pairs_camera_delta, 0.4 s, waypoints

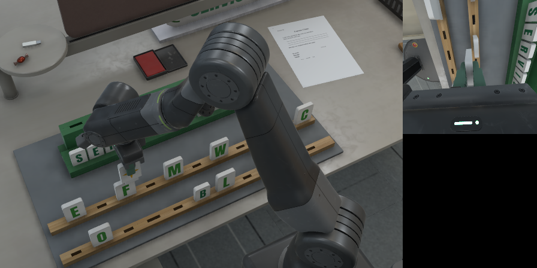R -172 79 1285, 0 62 78, -46 -69 55, 11. Base. Camera 1223, 0 -62 -78

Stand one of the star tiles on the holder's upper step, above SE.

position x=-96 y=-105 z=+43 rotation rx=+0.2 ry=-0.1 rz=+0.0 grip=-11 | base forward=+0 left=+0 turn_left=+0.0
